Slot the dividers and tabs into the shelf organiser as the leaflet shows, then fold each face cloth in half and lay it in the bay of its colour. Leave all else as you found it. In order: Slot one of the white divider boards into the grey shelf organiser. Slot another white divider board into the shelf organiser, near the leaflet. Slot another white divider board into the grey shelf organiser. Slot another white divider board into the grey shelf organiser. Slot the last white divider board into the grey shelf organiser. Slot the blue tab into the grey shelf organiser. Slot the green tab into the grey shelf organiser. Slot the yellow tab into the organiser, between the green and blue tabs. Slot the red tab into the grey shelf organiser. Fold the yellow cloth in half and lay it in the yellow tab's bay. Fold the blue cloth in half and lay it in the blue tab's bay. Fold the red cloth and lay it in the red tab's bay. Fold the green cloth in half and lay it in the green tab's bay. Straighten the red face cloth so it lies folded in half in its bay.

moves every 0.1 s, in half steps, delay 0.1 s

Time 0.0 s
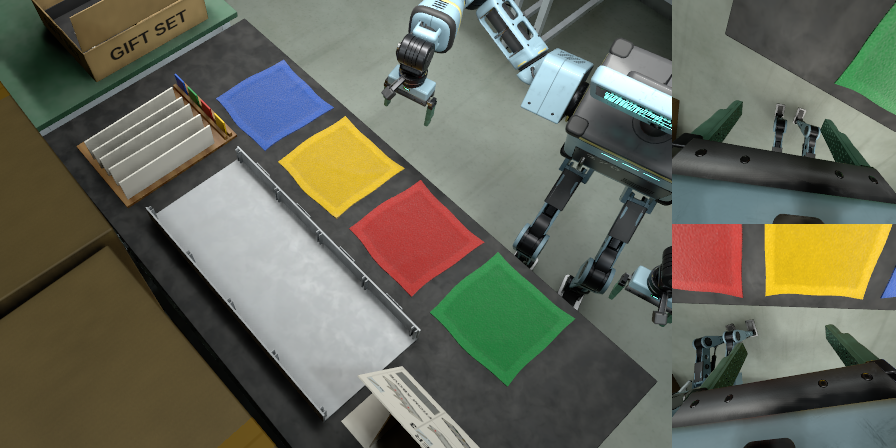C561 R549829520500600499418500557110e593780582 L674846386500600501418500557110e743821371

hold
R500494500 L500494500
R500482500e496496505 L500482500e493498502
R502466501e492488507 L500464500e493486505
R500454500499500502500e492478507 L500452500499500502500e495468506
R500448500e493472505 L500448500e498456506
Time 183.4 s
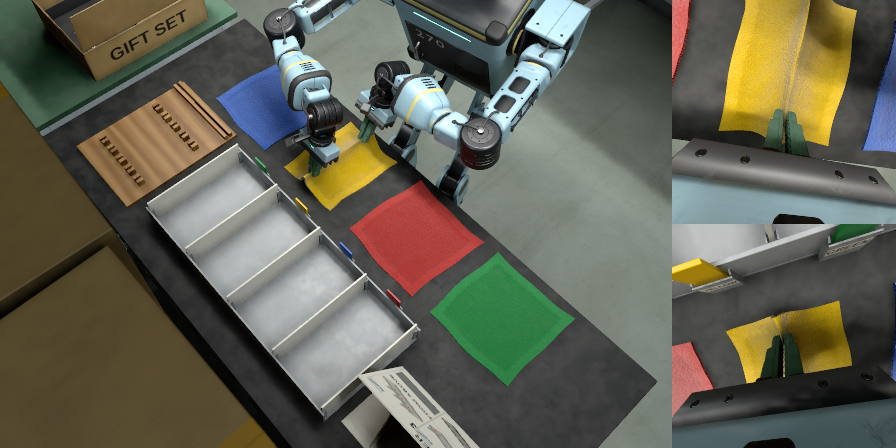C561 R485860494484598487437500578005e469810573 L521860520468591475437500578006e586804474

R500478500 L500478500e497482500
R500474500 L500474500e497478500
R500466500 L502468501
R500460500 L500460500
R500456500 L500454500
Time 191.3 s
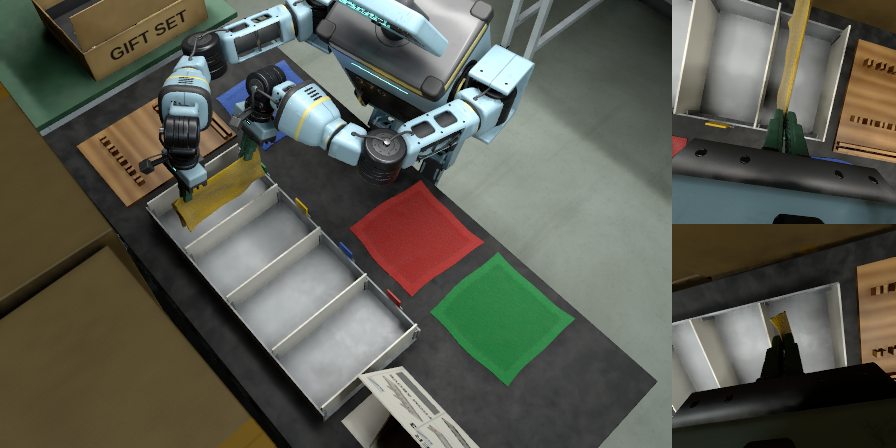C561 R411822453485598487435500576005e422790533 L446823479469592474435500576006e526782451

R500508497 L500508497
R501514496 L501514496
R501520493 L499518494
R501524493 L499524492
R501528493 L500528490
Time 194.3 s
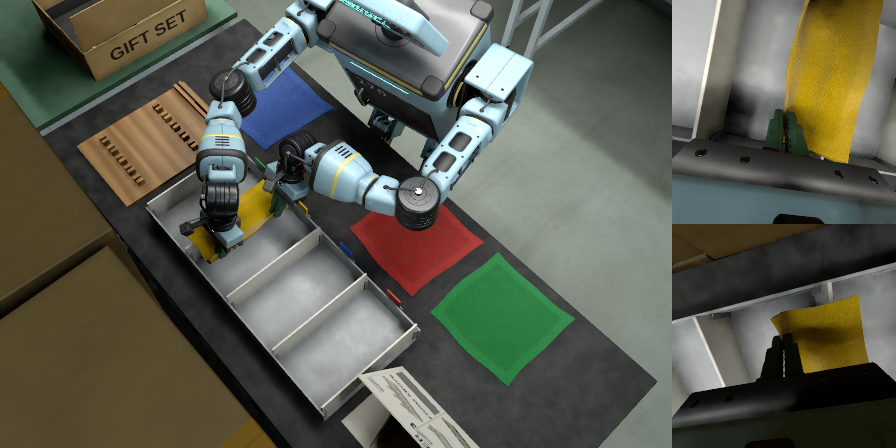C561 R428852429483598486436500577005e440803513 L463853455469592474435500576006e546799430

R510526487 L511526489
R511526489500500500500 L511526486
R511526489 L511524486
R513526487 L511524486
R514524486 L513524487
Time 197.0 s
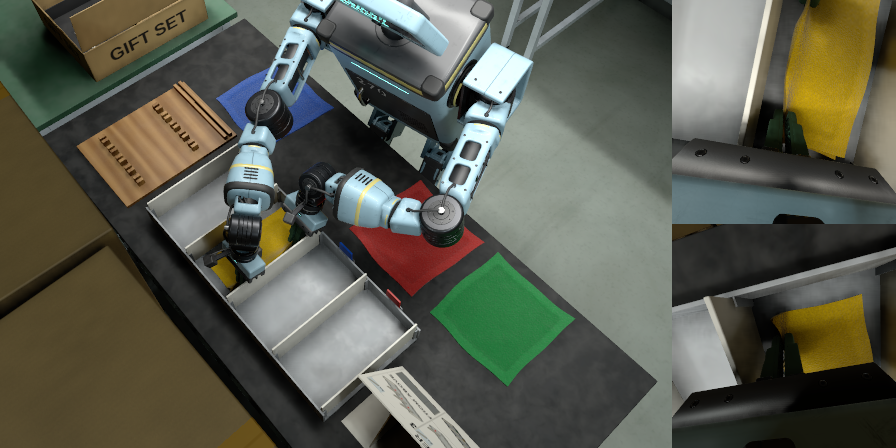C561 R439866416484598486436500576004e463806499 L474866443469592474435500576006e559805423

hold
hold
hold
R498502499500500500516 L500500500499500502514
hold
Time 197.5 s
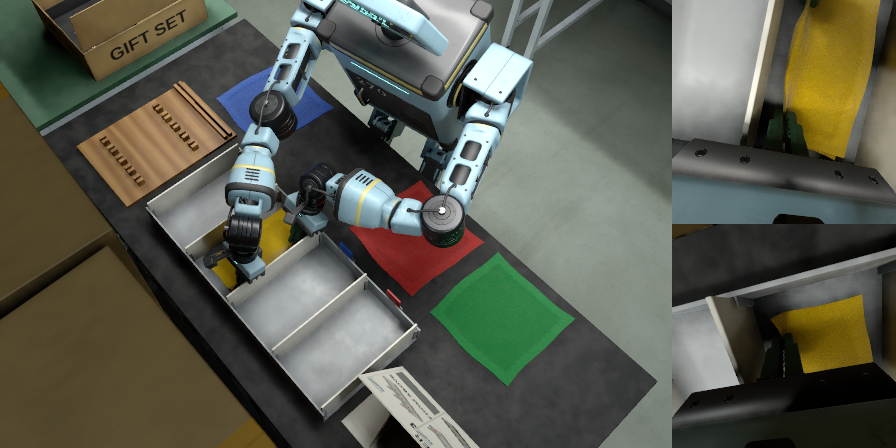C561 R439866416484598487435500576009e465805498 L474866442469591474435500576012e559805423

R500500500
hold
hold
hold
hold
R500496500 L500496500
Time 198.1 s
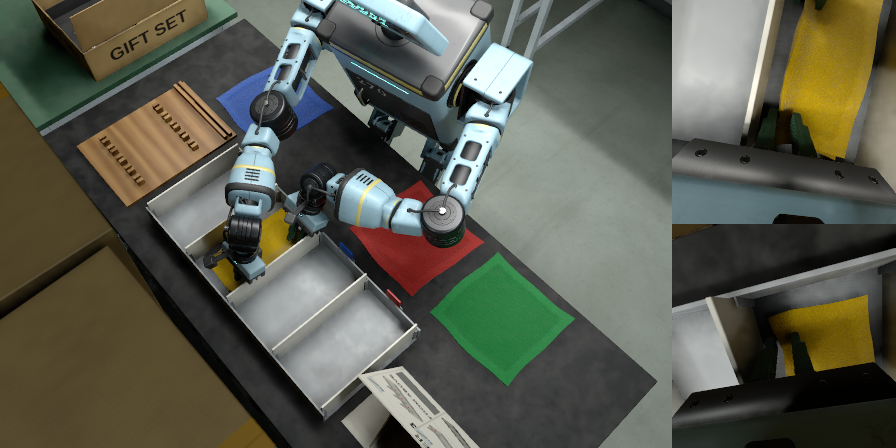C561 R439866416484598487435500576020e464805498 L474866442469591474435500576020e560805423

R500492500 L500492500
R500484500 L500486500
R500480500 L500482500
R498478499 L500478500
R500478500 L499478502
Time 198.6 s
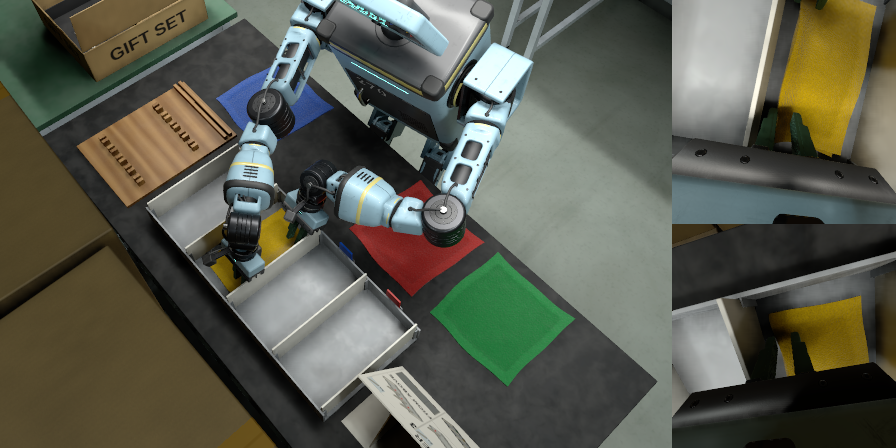C561 R439862416484598487436500576020e463803499 L474862442468591474435500576020e560803423

R499476502 L498476503
R495474503 L498476503
R498474503 L498476503
R498476503 L498476506e494480501
R498478503 L498478503
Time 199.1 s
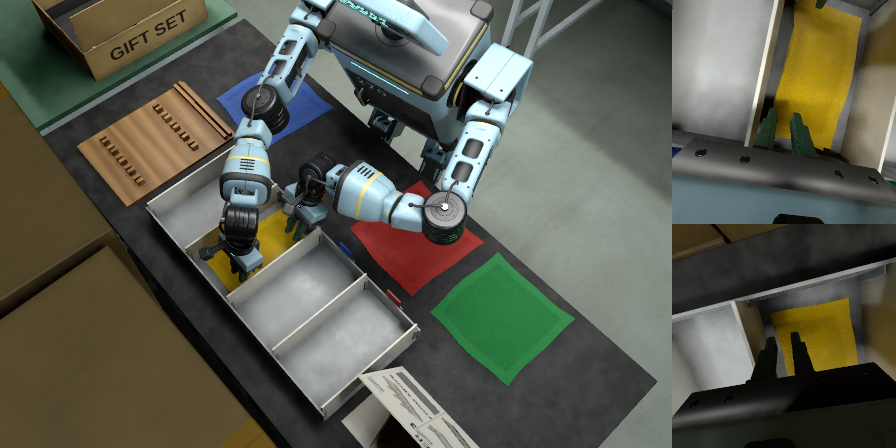C561 R438855417484598487435500576020e459801500 L474855443469591474435500576020e559800422

R498480503 L496480502
R498486503 L498486503
R497490500 L499490502
R498494499
R500498500 L500498500
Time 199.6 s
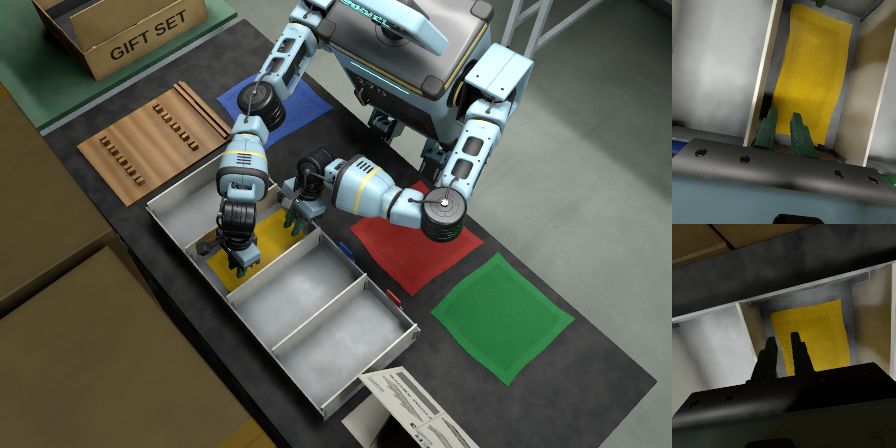C561 R438851417484598487436500576020e458799501 L473852444469591474435500576020e558798423

hold
hold
hold
hold
R500490503500500500503 L502490501500500500503
R499478504499500502507 L500480503500500500507
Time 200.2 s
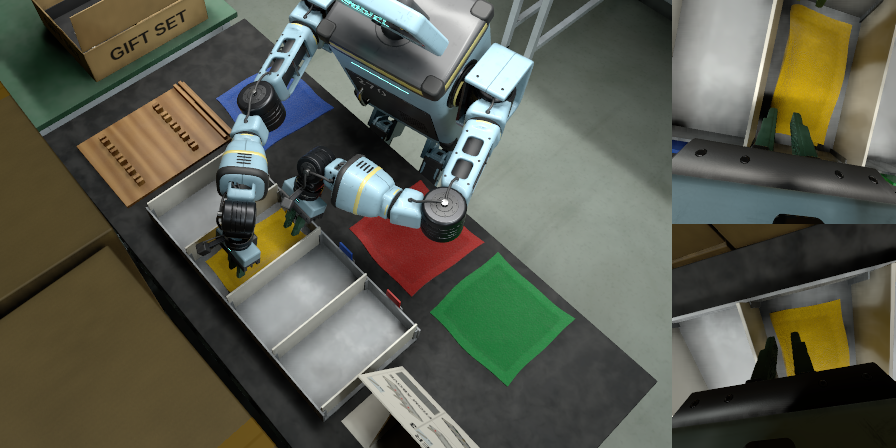C561 R438851418484598487435500576024e457799501 L473851444469591474435500576023e558797423

R499464507 L501466506
R501458511500500500505e476478511 L500460513500500497506
R499456524 L500458526
R495462542500502500505 L500464538500502500504
R491474557 L498478554
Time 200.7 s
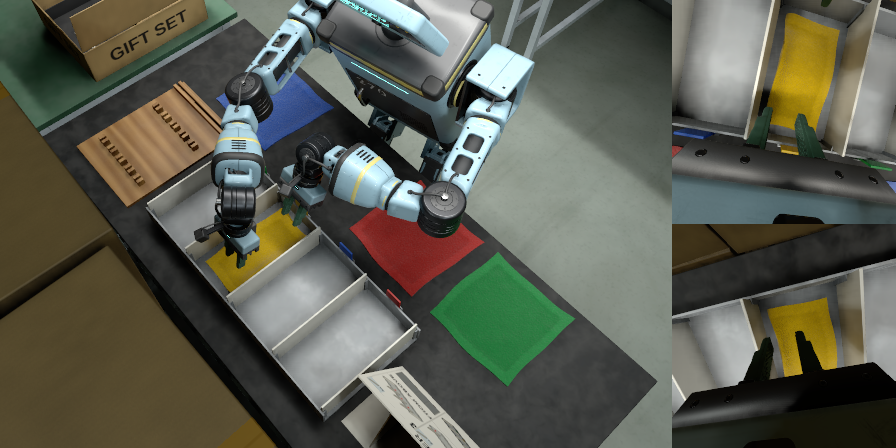C561 R438840424483598487436500577037e446796507 L473841449469591474436500577037e556792424

R491486567498504499505 L496488566500504500505e469486516
R492492572 L496494570
R492492575501502498504 L497494569500502500505
R492492575501504498500e447506560 L498496570500504500500
R492492572500504500505e452502561 L498494570500504500505
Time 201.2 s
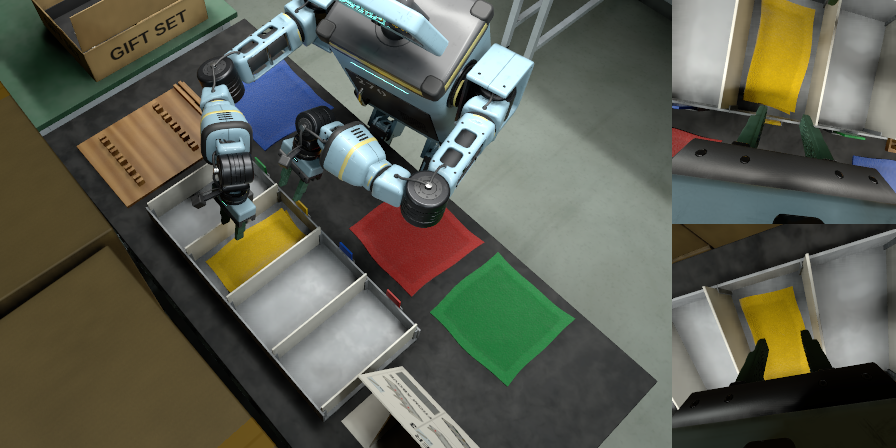C561 R436838443484598487438500578046e429799524 L472839468468591475438500579047e546790429

R492494572e457504561 L497494572
R493494571501502498503e464504556 L496494570500502500503
R492494562501504498500 L497496562500504500500
R495496552 L499496550
R496496538 L500496536
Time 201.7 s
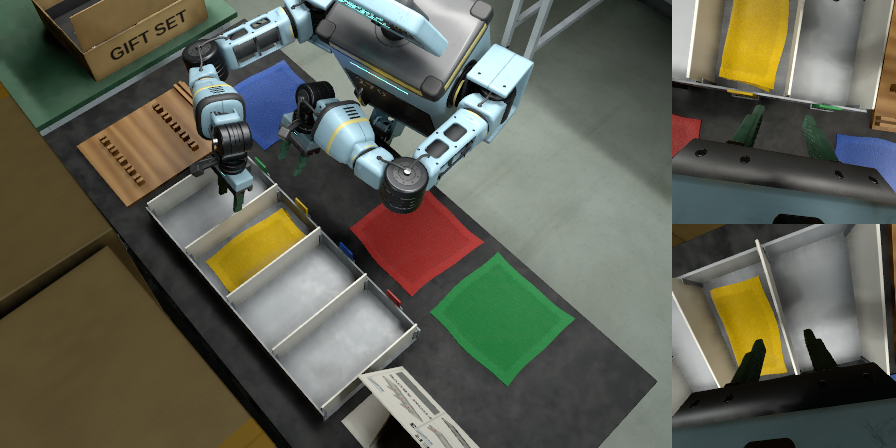C561 R434836461483598487440501580054e420800538 L472837485467591475440500580055e536789438

R497498526502502501500 L499498524
R499500514 L499500514
R499500504 L499500504
hold
hold
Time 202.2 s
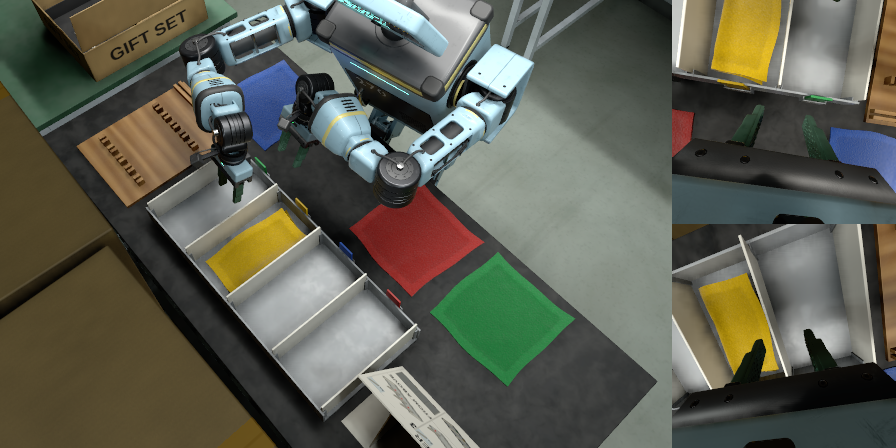C561 R434836464483598488441500580054e418800541 L471837489467591475440500580055e534789440

hold
B496497500
B490492500
B482487500
B475482501
B469477501
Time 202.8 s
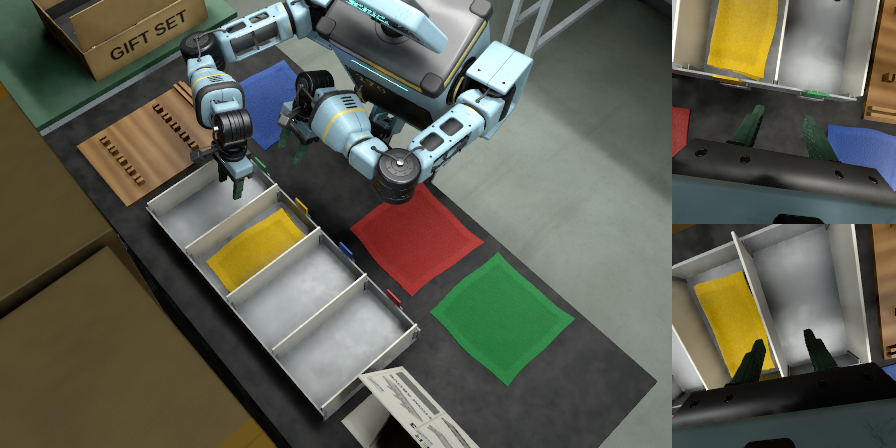C561 R434836471483598488441500580054e419800549 L471837495467591476440500580055e534789448

B464473501
B460470500
B456467501
B454465501
B452464501
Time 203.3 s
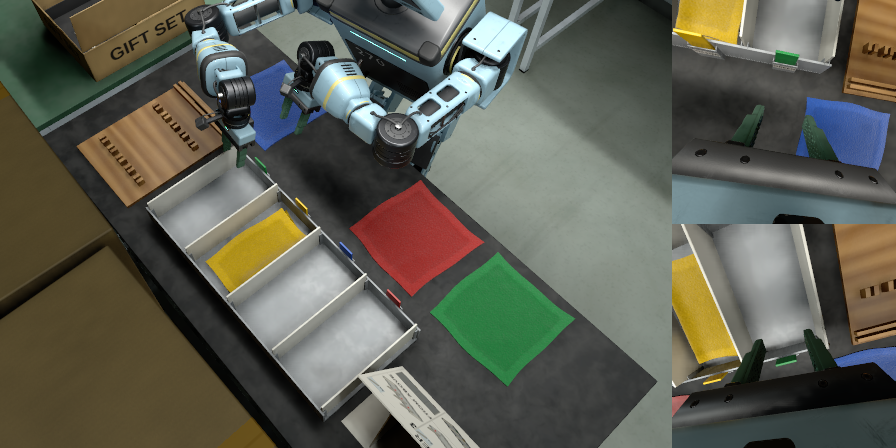C561 R435836497483598488440500580054e419800577 L472837522467591475440500580055e535789476

B451464501
B452464501
B454465501
B457468501
B461471501
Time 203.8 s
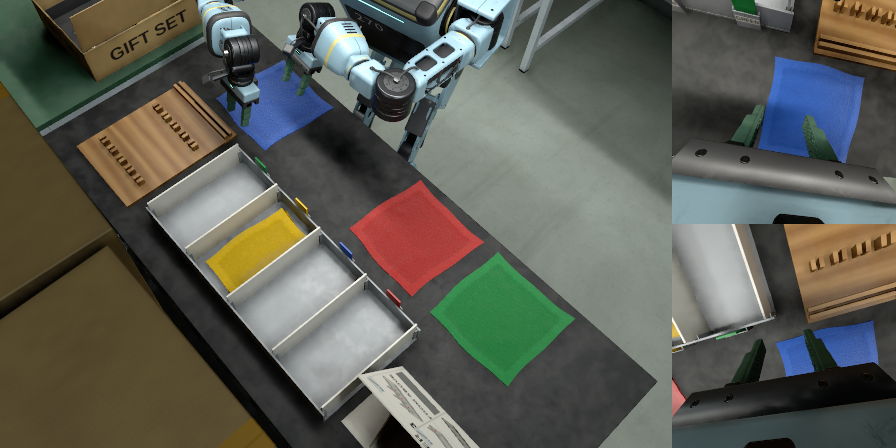C561 R436836530483598487440500580054e420800609 L473837554467591475439500580055e536789508

B466474500
B471478500
B477483500
B484488501
B492494500
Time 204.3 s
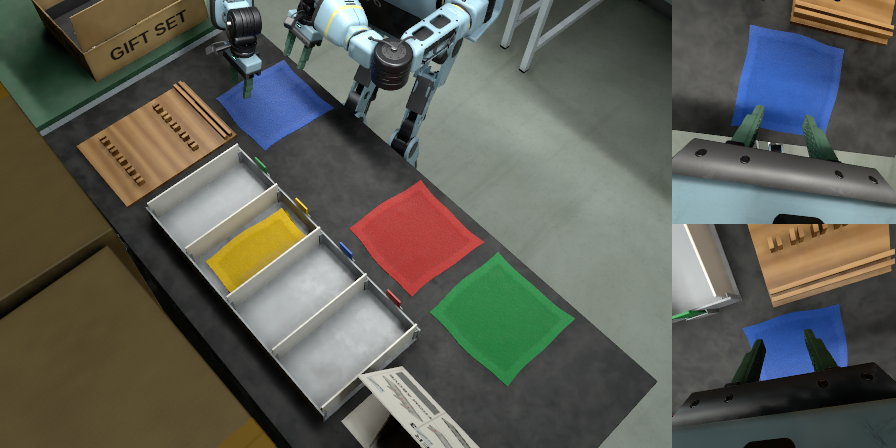C561 R436836550483598487440500580054e420800627 L473837575467591475439500579055e536789526

hold
hold
hold
hold
hold
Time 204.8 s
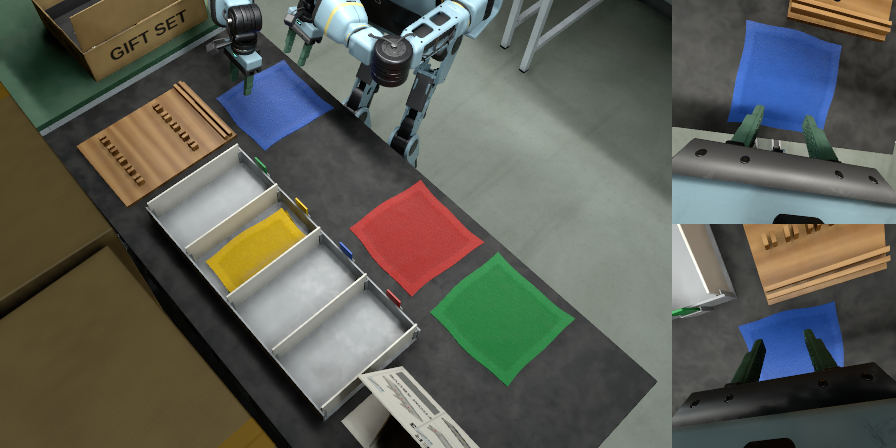C561 R436836551483598488440500580054e420800627 L473837575467591475439500579055e536789527

R500506500 L500506500
R500516500 L500514500
R502524501 L500524500
R500530503 L499530502
R500540503 L499538502
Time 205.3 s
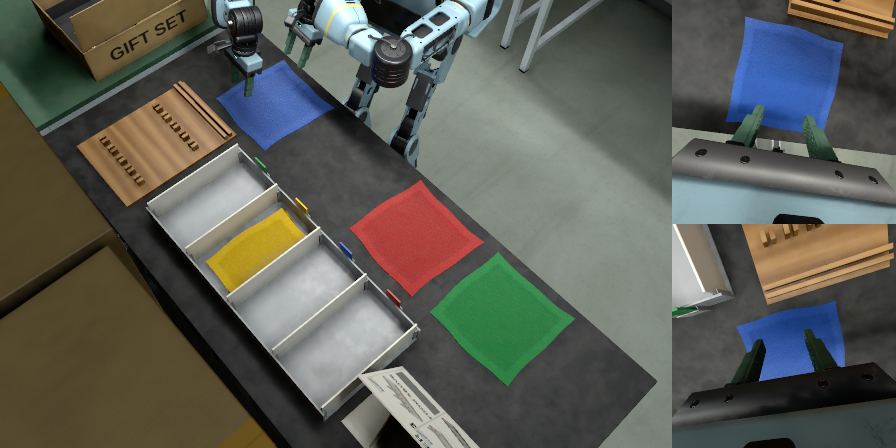C561 R436839551483598487440500580054e420802628 L473841575467591475439500579055e536792527

R500546503 L499544502
R500552503 L500550500
R502554504 L500552503500502500500
R502556501 L500554503
R502554501 L500554500e500524503
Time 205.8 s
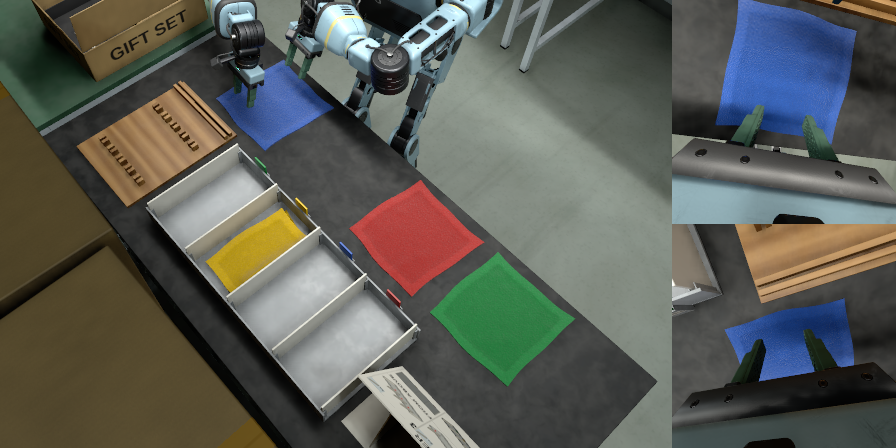C561 R436853552483598488440500580054e420809630 L473854576467591475440500580055e536800528

R502552501 L500552500e500522503
R500548500 L500546500e500522503
R500542500 L500540500
R500534500e502510504 L500532500
R500526500e500504503 L500524500
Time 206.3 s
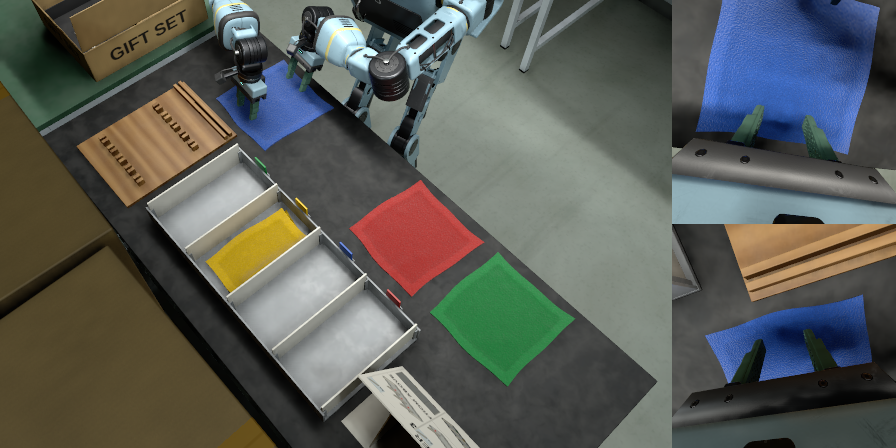C561 R436866552483598488440499580054e421815631 L473866576467591475440500580055e536806528

R500518500 L499518502
hold
L500502500
hold
hold
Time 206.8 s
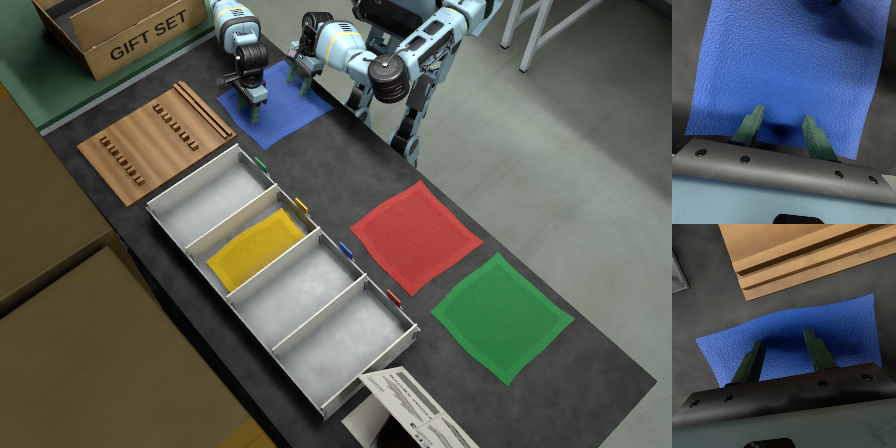C561 R436869552483598488440500580054e421815631 L473870576467591475440500580055e536807529

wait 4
R500502500 L501500498
R500506500 L501504498
R500508500 L500506500
R500508500 L500508500
R500506500 L500508500
R500508500 L500508500
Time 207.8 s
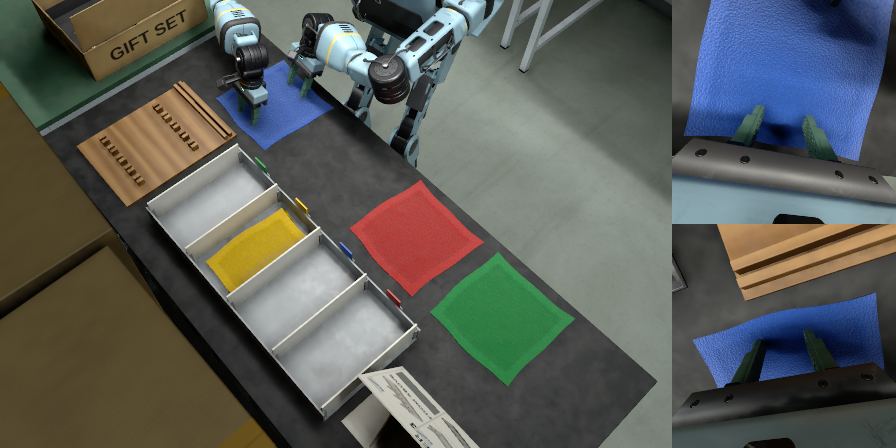C561 R436871552483598488440500580054e421816631 L473871576467591475440500580055e536808529

R500510500 L500508500
R500508500 L500508500501500498500
hold
hold
R500506500500500497493 L500508500500500500492
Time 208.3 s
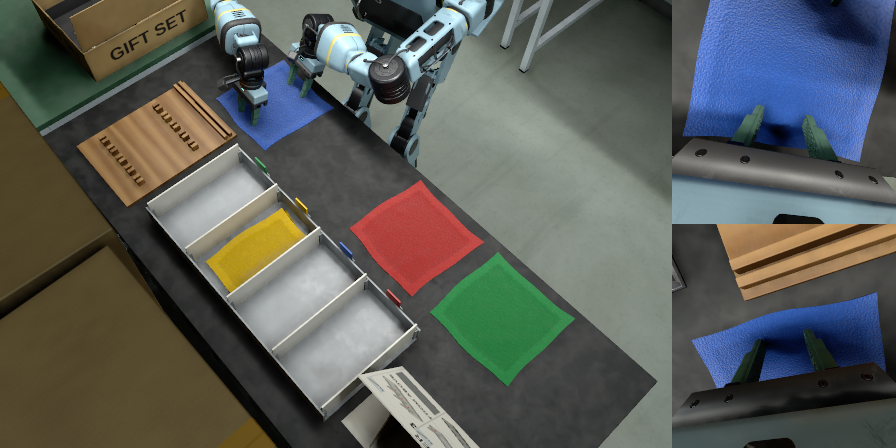C561 R436871552483598488440500580054e421816631 L473871576467591475440500580055e536808529

hold
R500508500500500500500
L500506500
R500506500500500500490 L500506500501500498490
R500506500501500498490 L500508500501500498490
